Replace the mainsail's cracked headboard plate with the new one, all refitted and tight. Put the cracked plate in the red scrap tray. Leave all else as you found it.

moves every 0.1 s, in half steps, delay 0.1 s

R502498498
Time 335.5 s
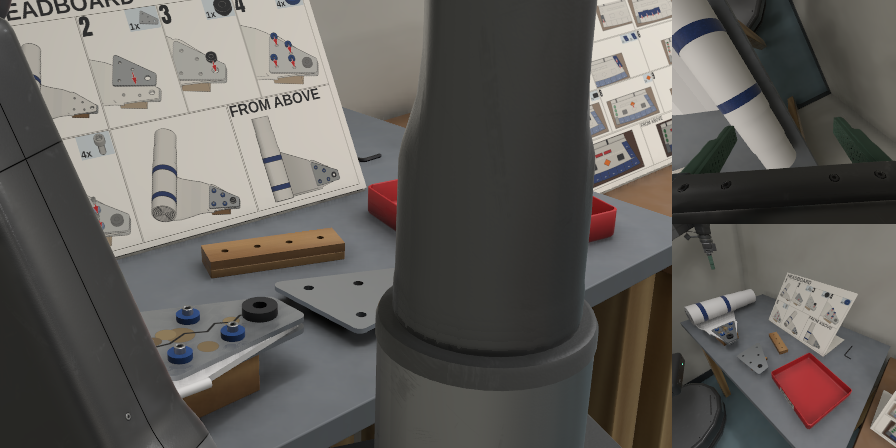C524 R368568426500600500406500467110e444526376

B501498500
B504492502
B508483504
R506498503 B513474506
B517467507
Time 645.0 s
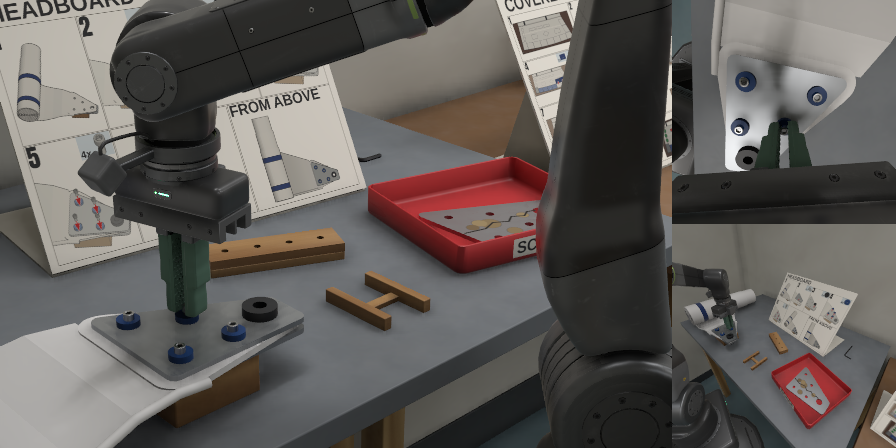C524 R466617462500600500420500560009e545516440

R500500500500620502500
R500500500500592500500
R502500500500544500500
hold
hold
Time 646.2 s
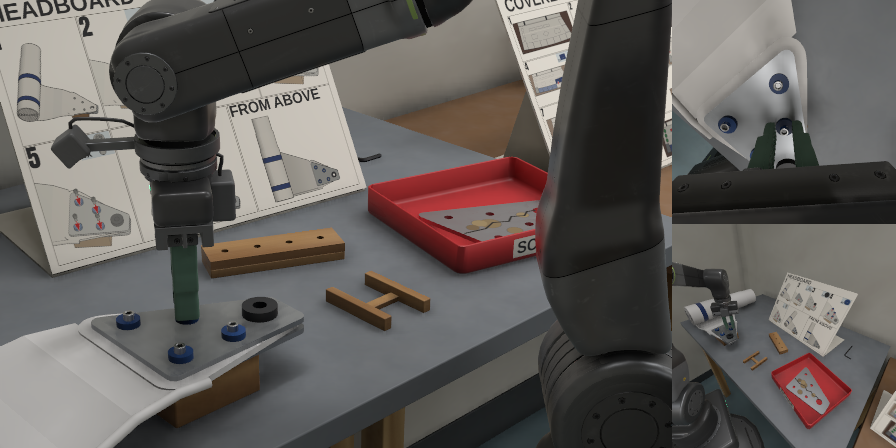C524 R466617462500600500483500599018e545516440

R502498500500450500500
R502500500500406500500
R502500500500386500500
R502500502500382500500
R502500502500382500500
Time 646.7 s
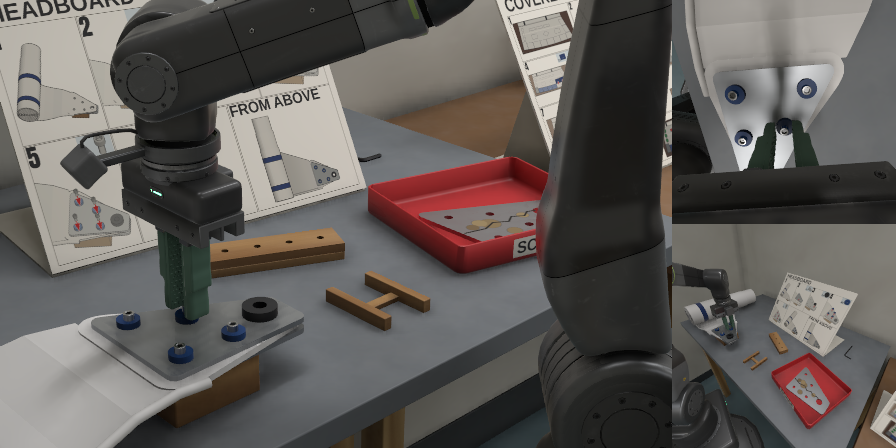C524 R466617462500600500424500565018e545516440

R502500500500382500500
R500498500500382500500
R500498500500380500500
R502500500500380500500
R502500500500382500500
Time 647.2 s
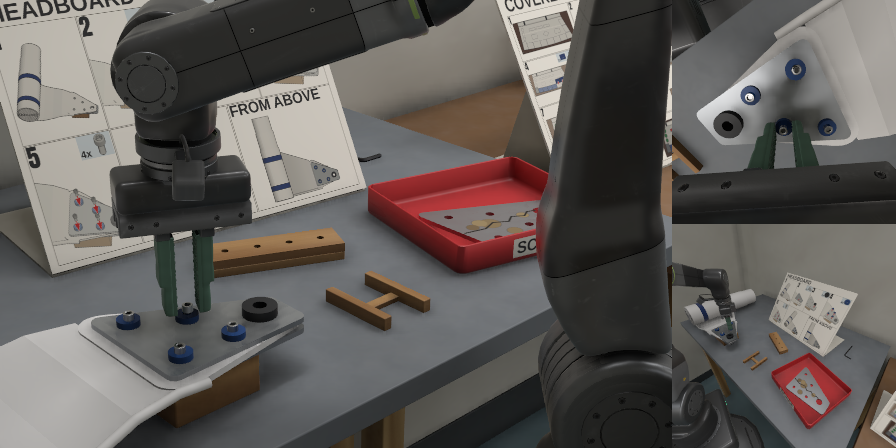C524 R466617462500600500408500460018e546516440

R502498500500382500500
R502498500500382500500
R502500500500382500500
R500500502500380500500
R500500502500380500500
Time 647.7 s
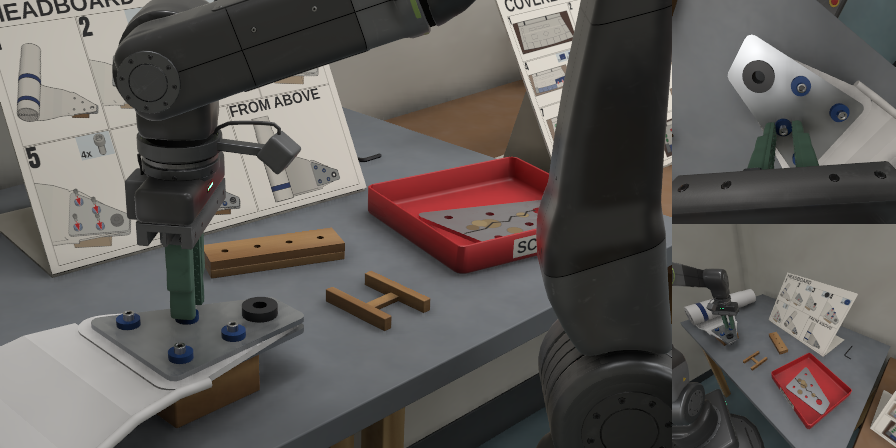C524 R466617462500600500495500400018e546516440

R502500500500382500500
R502500500502382500500
R502498500502382500500
R502498500500382500500
R500500500500380500500
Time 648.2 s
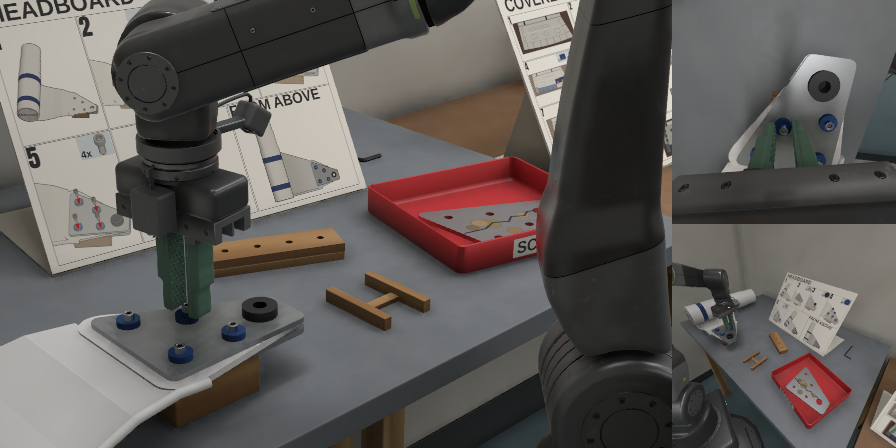C524 R466617462500600500587500451018e546516440

R500500500500380500500
R502500500500382500500
R502498500500382500500
R502498500500382500500
R502500500500382502500
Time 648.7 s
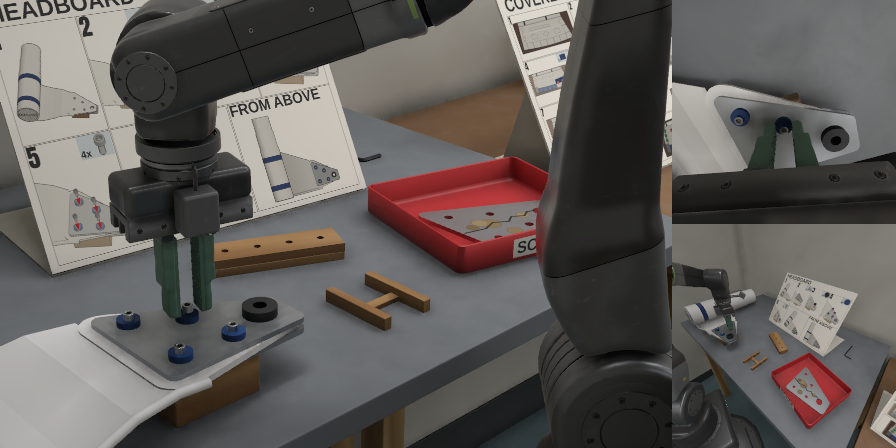C524 R466617462500600500582500557018e545516440

R502500502500390502500
R502500502500430500500
R500500500500474500500
hold
hold
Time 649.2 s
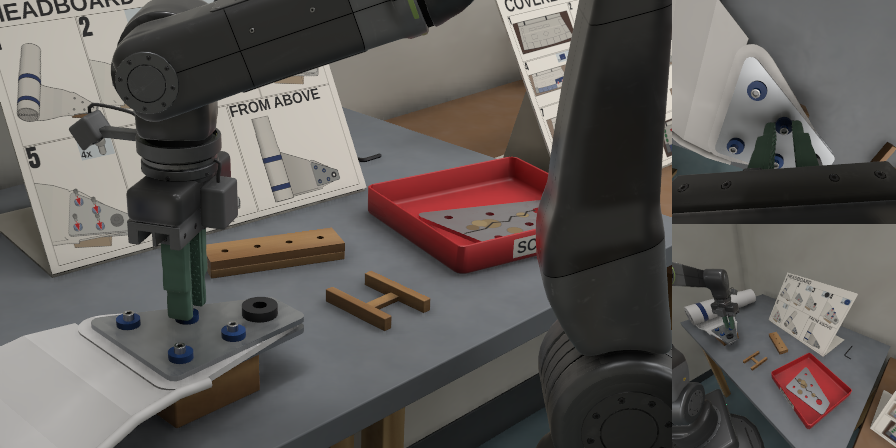C524 R466617462500600500530500595018e545516440

R502498500500502500482
hold
R502498500500500500500
hold
R500500502
hold
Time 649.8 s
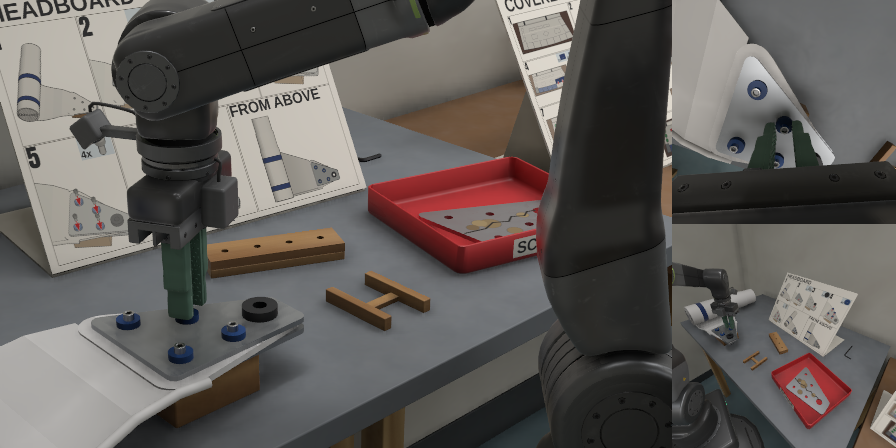C524 R466617462500600500531500595018e546516440

hold
hold
R502500500500508500500
R502500500500550500500
R502500500500594500500
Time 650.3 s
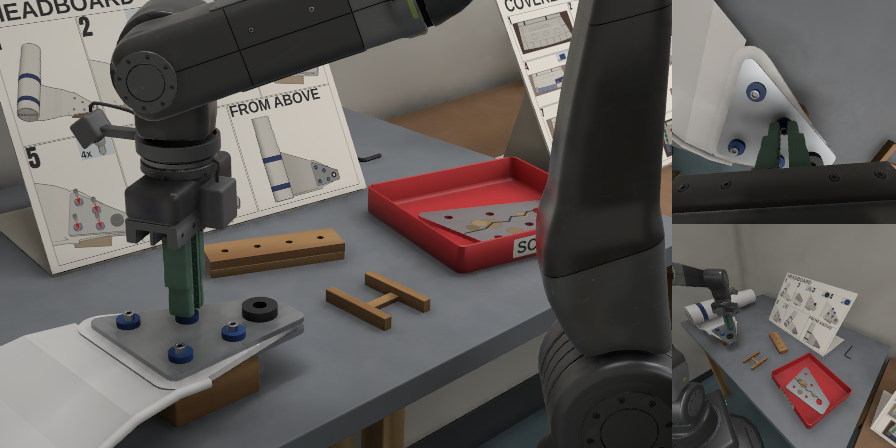C524 R466617463500600500538500593008e545516440

R502500500500614500500
R502500500500618500500
R502500498500618500500
R502500498500618500500
R502500498498618500500
